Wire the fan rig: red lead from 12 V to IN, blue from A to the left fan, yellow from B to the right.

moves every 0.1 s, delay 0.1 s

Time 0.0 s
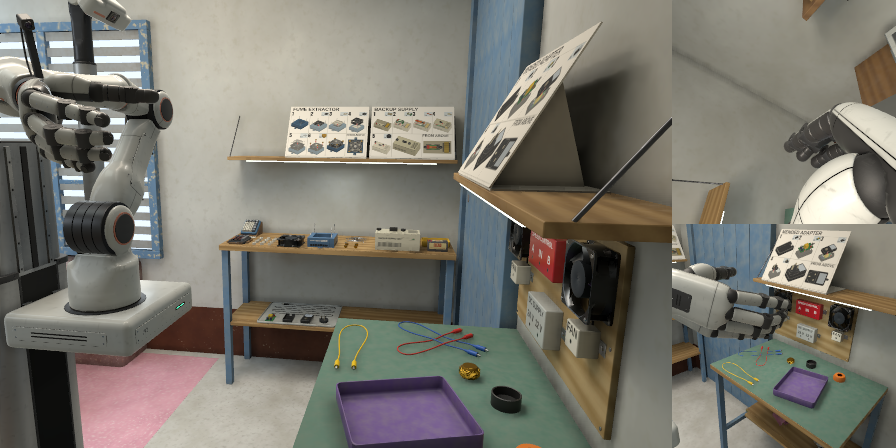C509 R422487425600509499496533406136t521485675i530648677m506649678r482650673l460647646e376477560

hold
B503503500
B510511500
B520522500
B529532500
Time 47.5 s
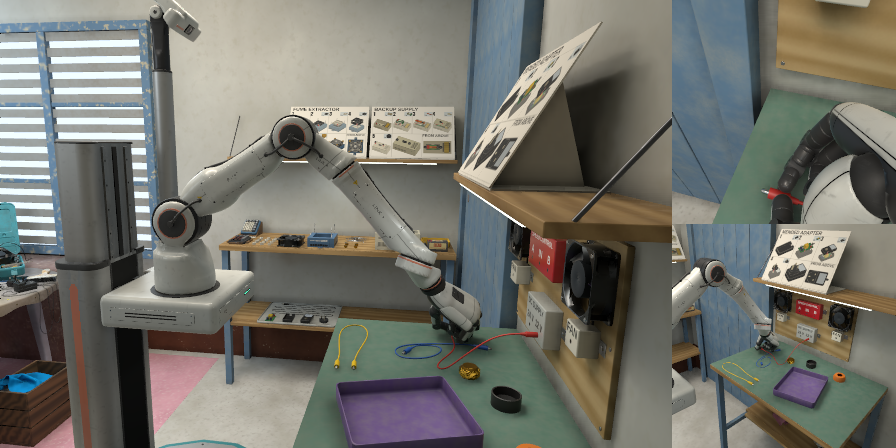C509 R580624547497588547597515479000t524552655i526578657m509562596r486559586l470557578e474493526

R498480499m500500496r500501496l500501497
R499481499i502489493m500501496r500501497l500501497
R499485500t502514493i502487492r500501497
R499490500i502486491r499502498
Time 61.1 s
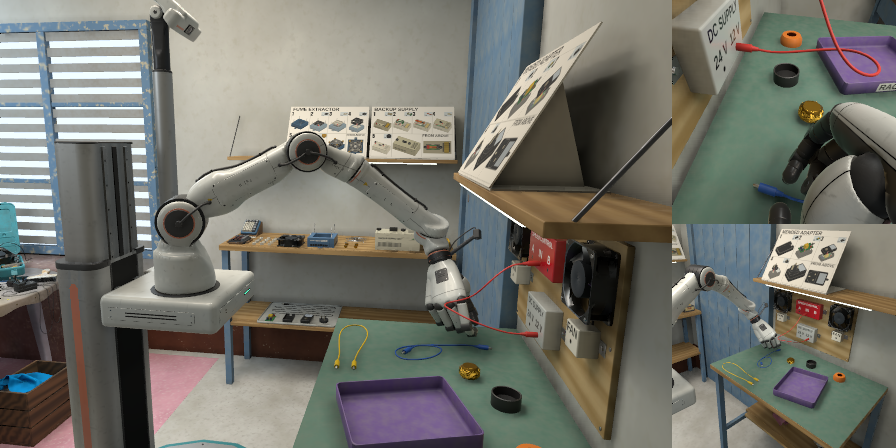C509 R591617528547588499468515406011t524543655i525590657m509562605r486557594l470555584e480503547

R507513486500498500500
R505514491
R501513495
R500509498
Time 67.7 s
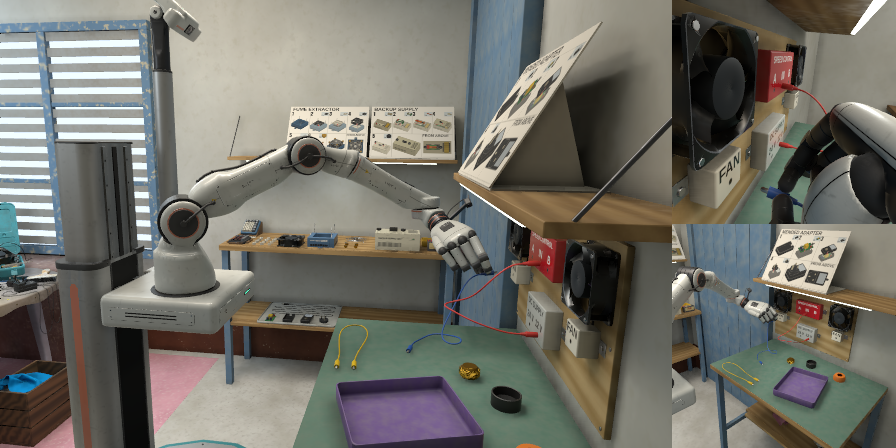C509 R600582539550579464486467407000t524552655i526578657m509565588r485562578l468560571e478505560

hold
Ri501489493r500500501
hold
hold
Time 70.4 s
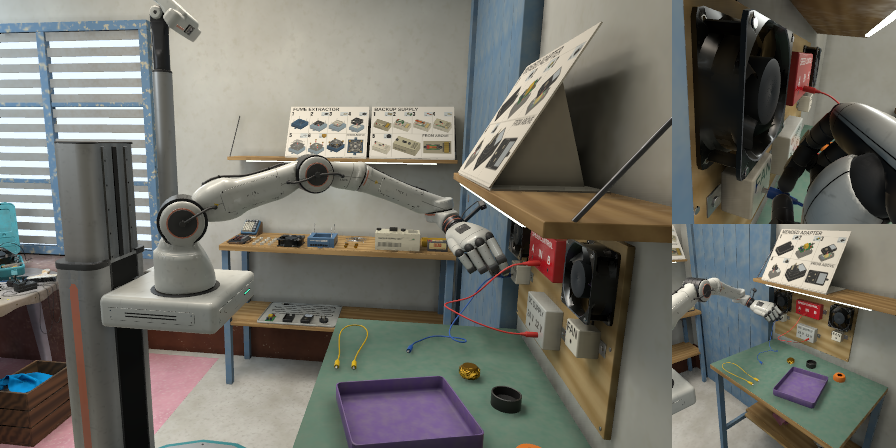C509 R610582537550579464487465407000t524553655i529578657m509565588r486562579l468559572e483517559

R500494502t505522488i502478484
R500495501
R499498499
R499500498
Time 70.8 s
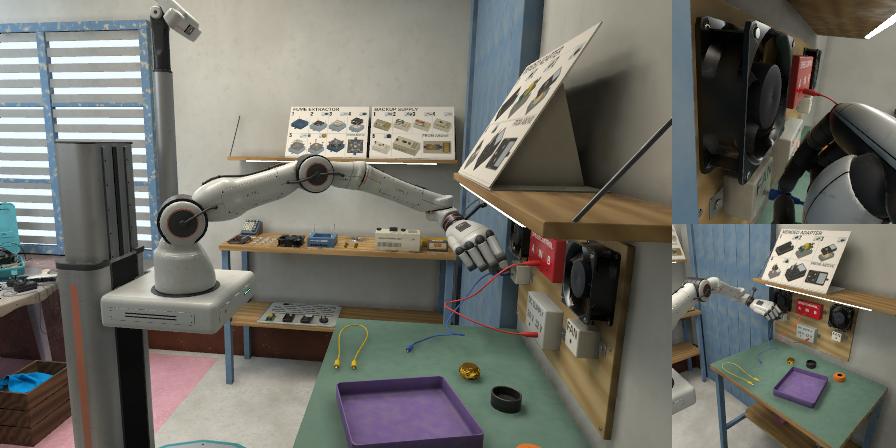C509 R611581538550579464488466407000t523553655i526578657m509565588r486562579l468559572e483517560

R499500498
hold
hold
hold
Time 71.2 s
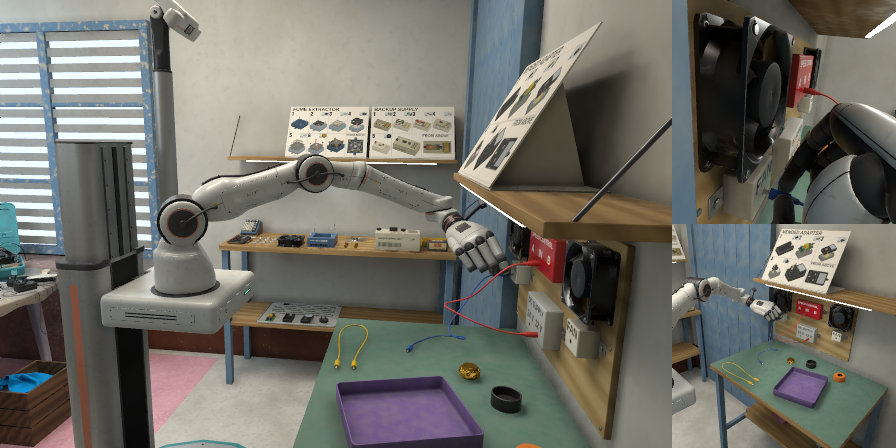C509 R611582538550579464488465407000t523553655i526578657m509565588r486562579l468559572e483517560

hold
hold
hold
hold
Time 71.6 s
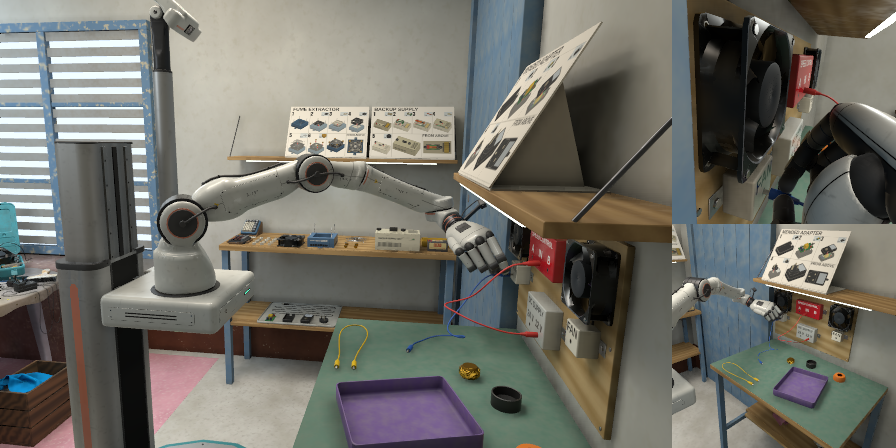C509 R611582538550579464488465407000t523553655i526578657m509565588r486562579l468559572e483517560

hold
R501499499500501499500
R503498500500503499500
R504498500500503499500
R504499499500503498500
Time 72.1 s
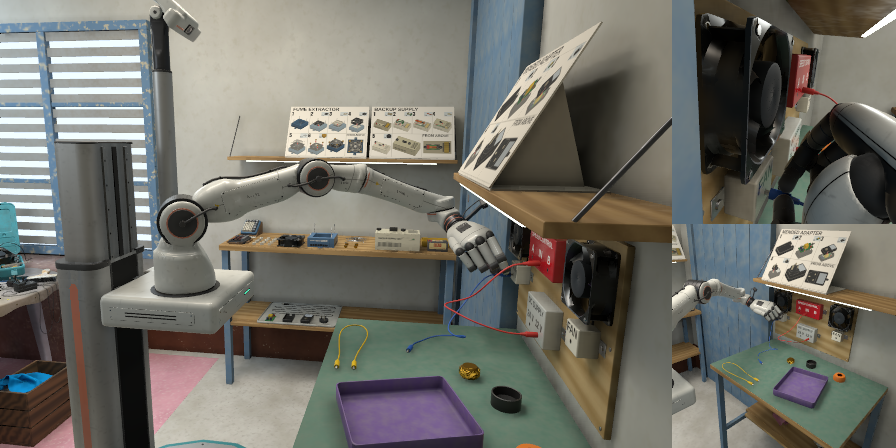C509 R611582538550578463485466407000t523553655i526578657m509565588r486562579l468559572e485522560

R505499499
R505498499499502499500
R506498498t505523487i505478486
R505499498
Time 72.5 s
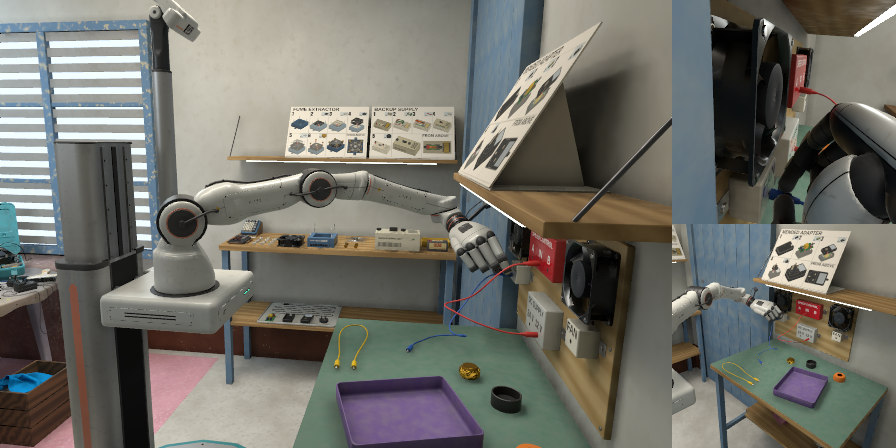C509 R613582538549577461481466408000t522553655i526578657m509565588r486562579l468559572e486529561

hold
R503499498
hold
hold
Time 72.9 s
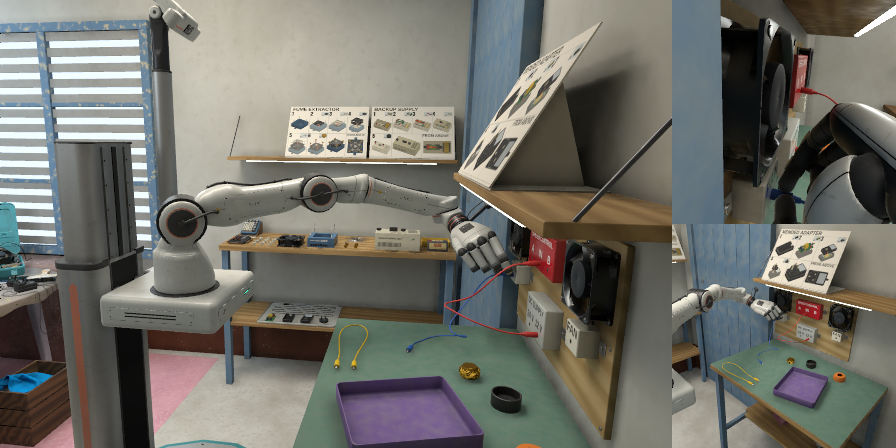C509 R613582538550577460481465408000t521553655i526579658m509565588r486562579l468559572e486530561

R500499499
R498499499
R497499499
R496499499
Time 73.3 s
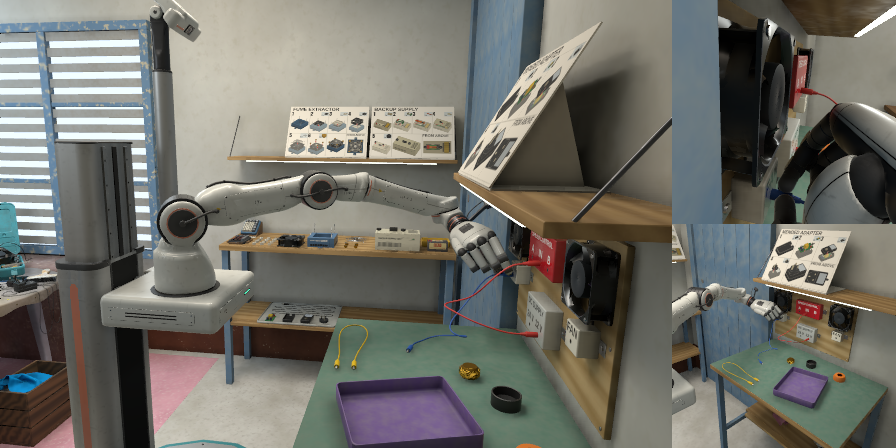C509 R613582538550577461481465408000t522553655i526578658m509565588r486562579l468559572e486528561

R496499500
Rt505521488i505479486
hold
Rt505522487i505478485
Rt504517491i504483489
Rt501506497i501494497
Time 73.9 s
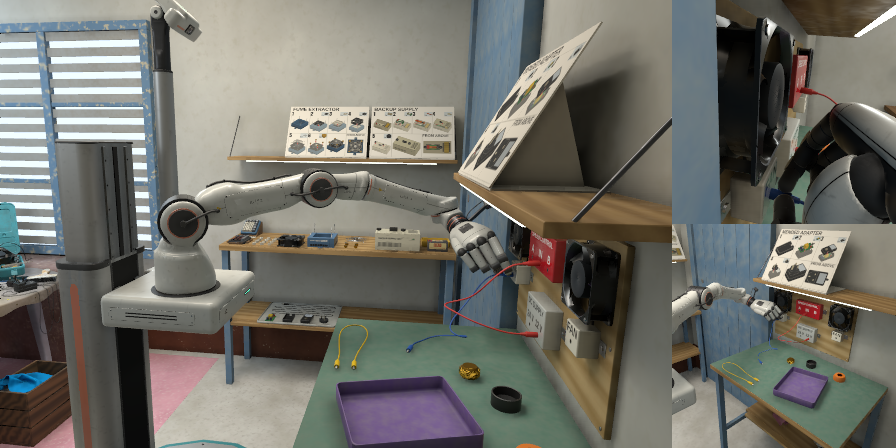C509 R613582538550577461481465408000t522553655i526578658m509565588r486562579l468559572e486527561

R498498499t500499500i500501500
hold
R497499499t500498500i500502500
R497499500t500497500i500503500
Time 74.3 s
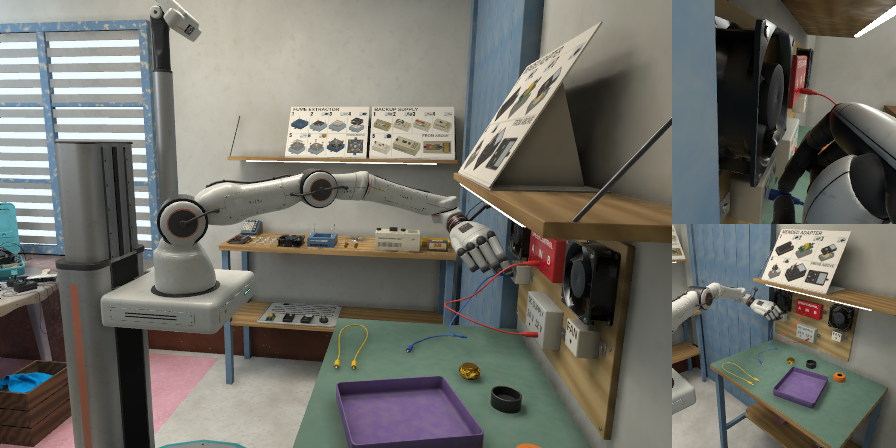C509 R612582538550577460481465408000t523552655i526579658m509565588r486562579l468559572e486527561

R496498501t500494500i499507500m500499503r500499502l500499502
R493495502t501491500i499510499m500498509r500500505
R489492503t501494500m500497510r500499506l501497507
R484489504t501497500m500498510r500497509l501499504
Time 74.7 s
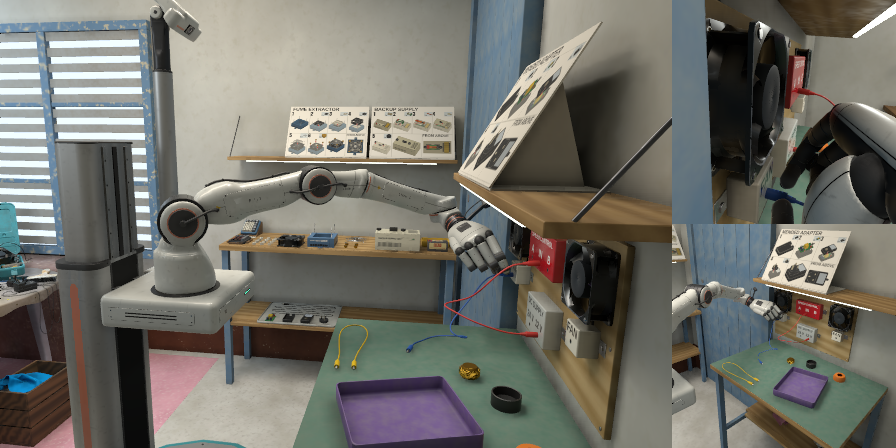C509 R610580539550577460481465408009t523544655i525588657m509563595r486561583l468558574e484521561

R479488505m500500508r500497507l502498508
R474487507r500499503
R470487508r500500503l501499505
R470488508m499500501
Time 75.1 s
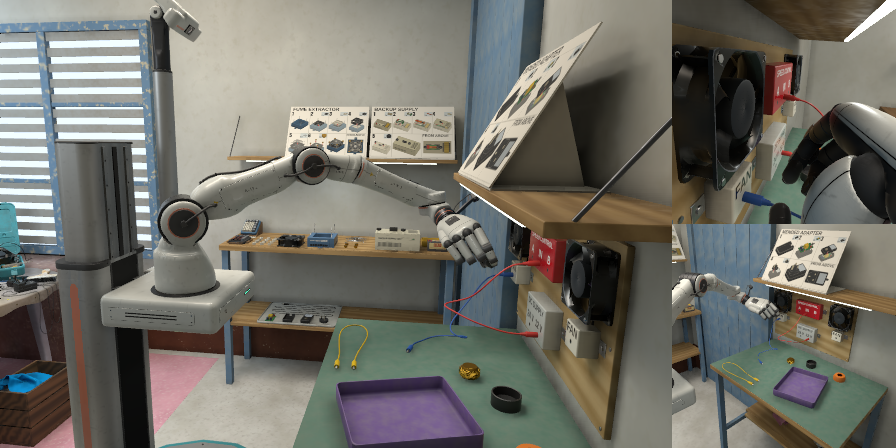C509 R601576542551577461481465408012t524543655i525590657m509562604r486558590l470556582e477506562

R472489506501501501500l500500502
R478492504m500500501r500499502
R484494503m500500501
R491496501
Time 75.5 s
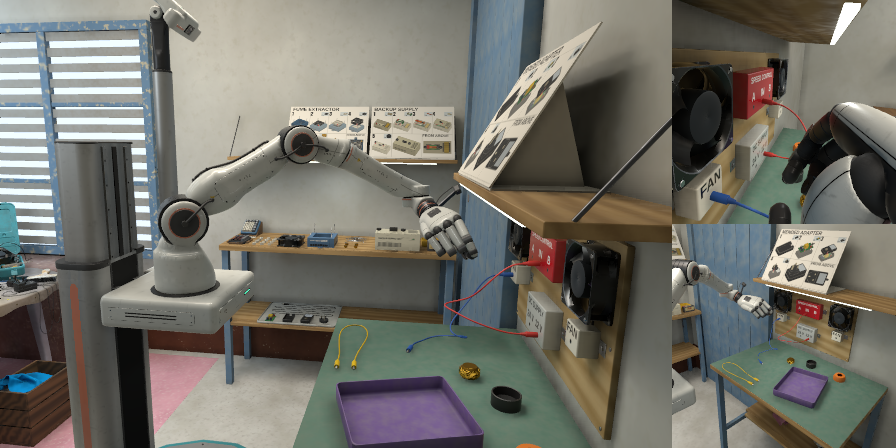C509 R590572545551577461481466408012t524543655i525590657m509562605r486558593l469555585e471496562

hold
R499499499
hold
B500501500
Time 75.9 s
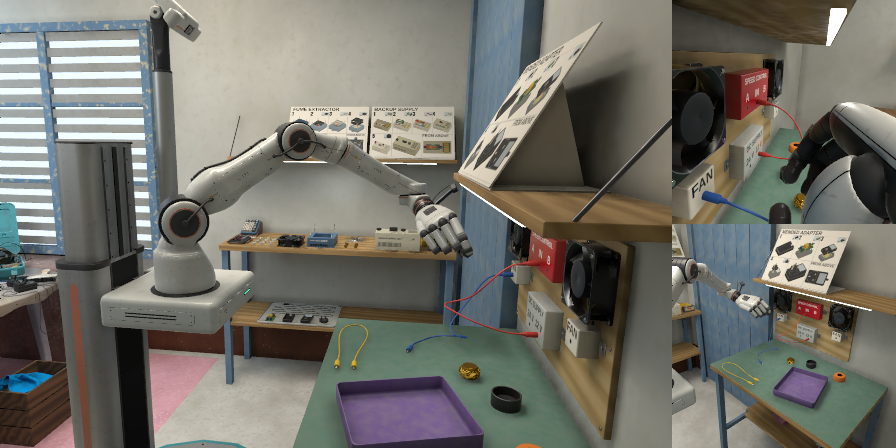C509 R589571545550577461481466408012t524543655i525590657m509562605r486557594l469555585e471496563

B500507500
B499519501
B498533501
B498544501
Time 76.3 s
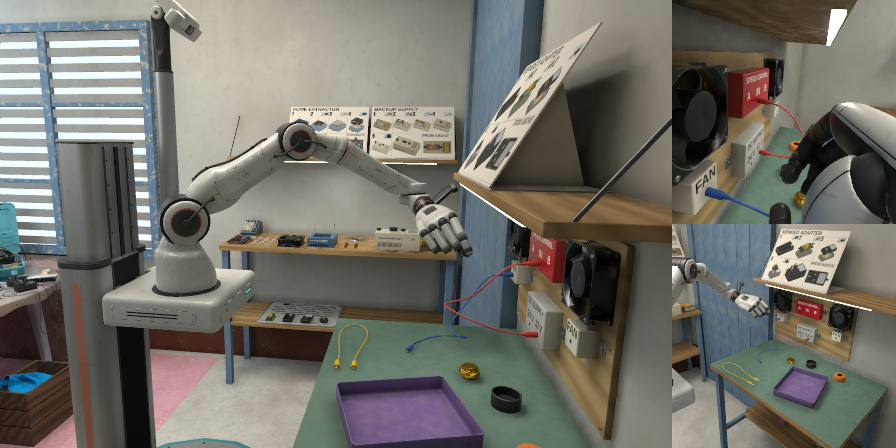C509 R590571551550578462481466408012t524543655i525590657m509562605r486557594l469555585e472496571

B497552502
B497559502
B497561502
B497561502
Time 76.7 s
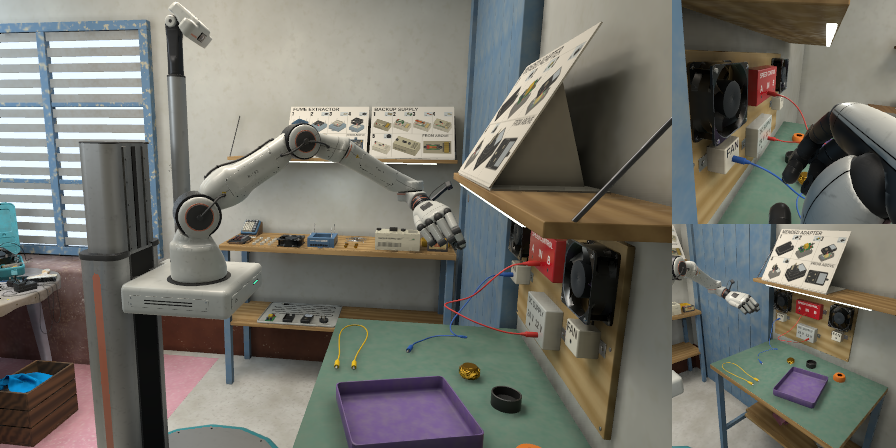C509 R592571576550578462482466408012t524543655i525590657m509562605r486557594l469555585e474496596

B497555502
B497547502
B498538502
B498526501
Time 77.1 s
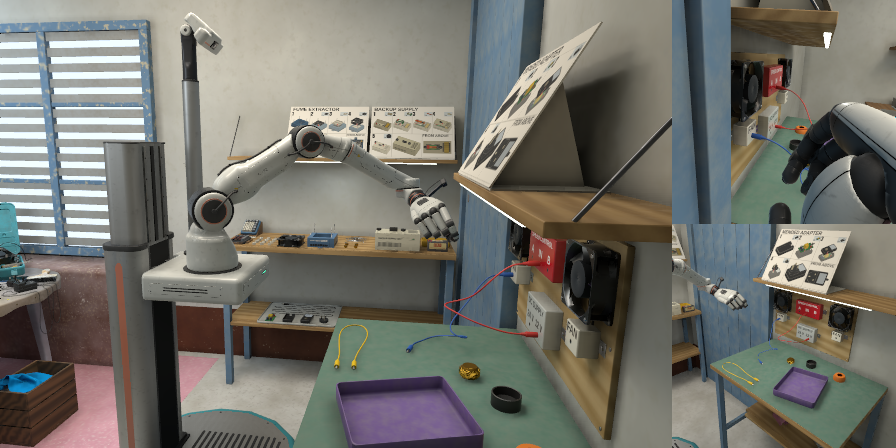C509 R594571600550577461482466408012t524543655i525590657m509562605r486557594l469555585e476496618

B499513501
hold
hold
hold
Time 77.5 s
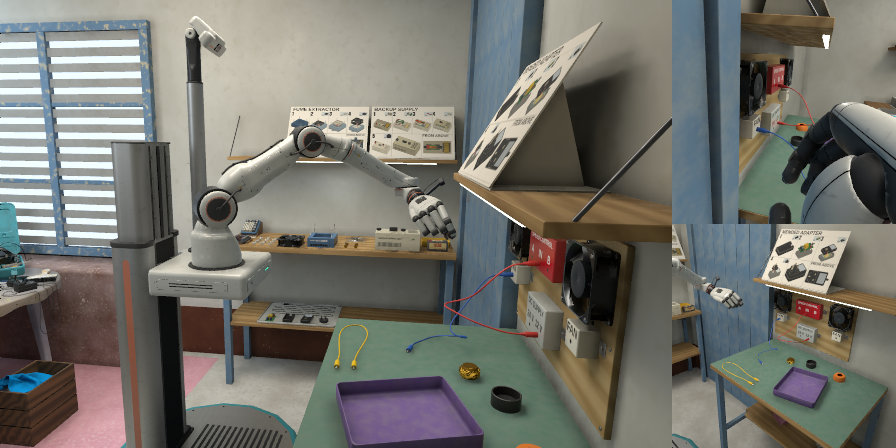C509 R594571605550577462482466408012t524543655i525590657m509562605r486557594l469555585e476496621

hold
hold
hold
R495502492502504499500
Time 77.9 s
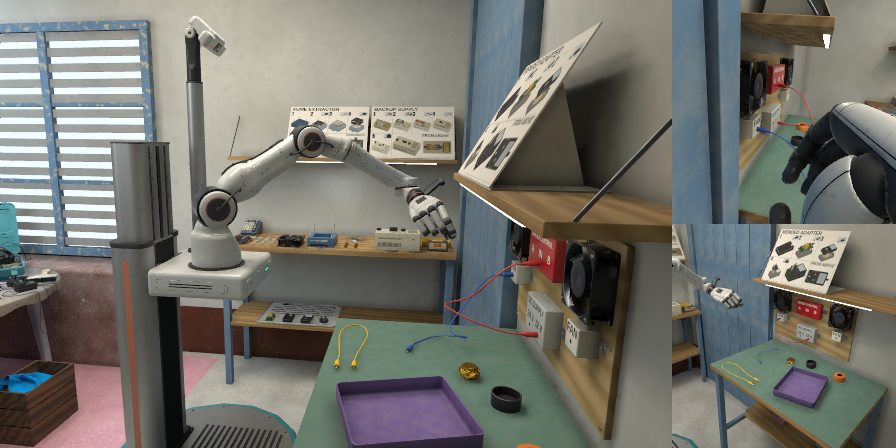C509 R594571606550578462482466408012t524543655i525590657m509562605r486557594l469555585e476496621

R492506483503509498500
R489510475505514497500
R486512471506517496500
R484514467506520496500
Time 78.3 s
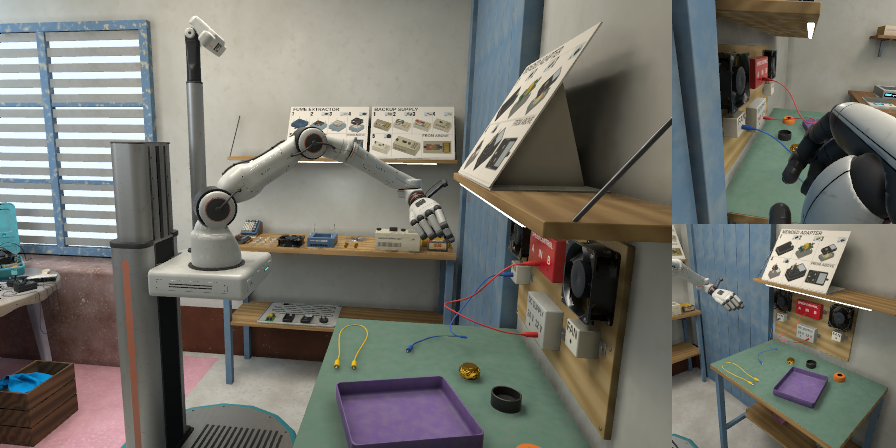C509 R590575597547578458466472410012t524543655i525590657m509562605r486557594l469555585e479498618

R483515463507522496500
R482516461507523495500
R482516461507523495500
R482516462507523496500
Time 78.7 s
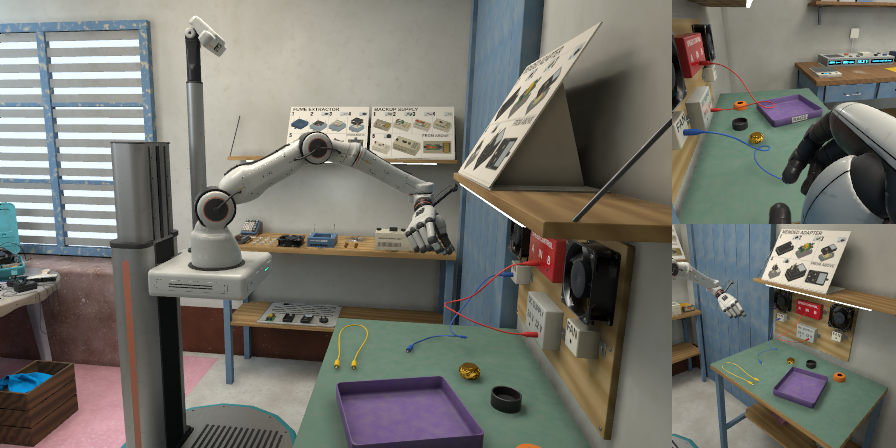C509 R582582581538579452436485424012t524543655i525590657m509562605r486557594l469555585e484503611

R482516461507523496500
R482516461507523496500
R483515462506523496500
R483514463506523496500
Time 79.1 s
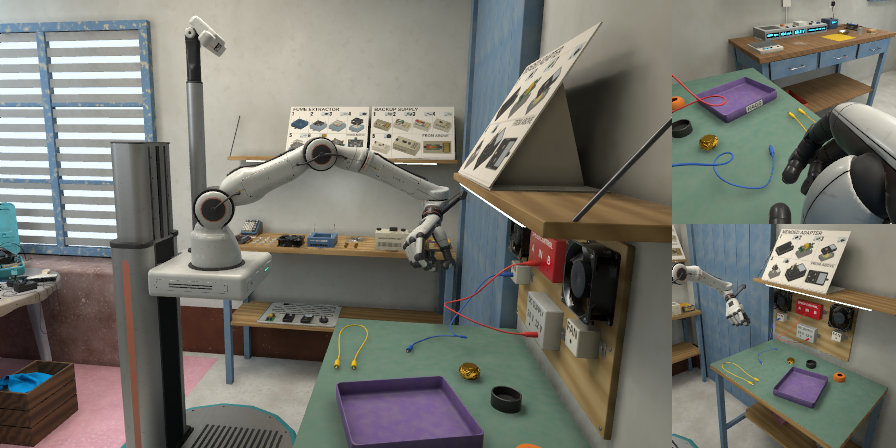C509 R574590564526582449413497451012t524543655i525590657m509562605r486557594l469555585e488508601

R483514464507523496500
R482514464507523496500
R483515464507523496500
R484516465506523495500
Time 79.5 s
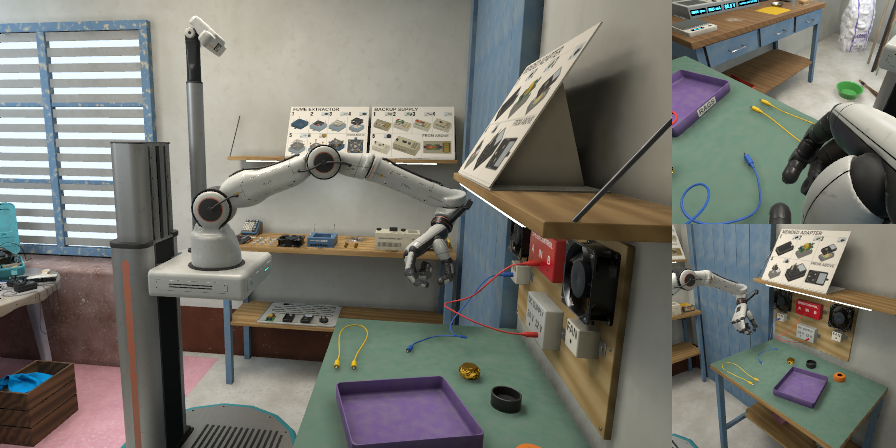C509 R566597549513585450401506485012t524543655i525590657m509562605r486557594l469555585e491513589

R485517466506523495500
R486519467506522496500
R487520467506521496500
R488520471505519496500
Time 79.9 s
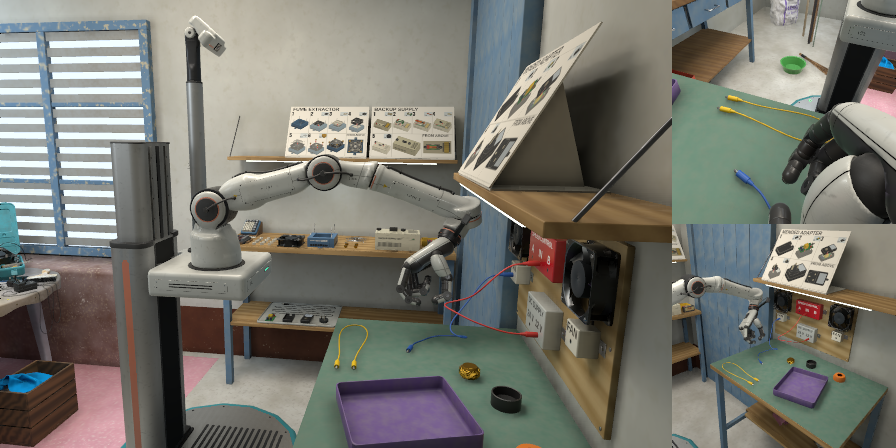C509 R559605534502589455403513521012t524543655i525590657m509562605r486557594l469555585e493522575

R490517476504516496500
R492514483503511497500
R495509489502507498500
R497504495
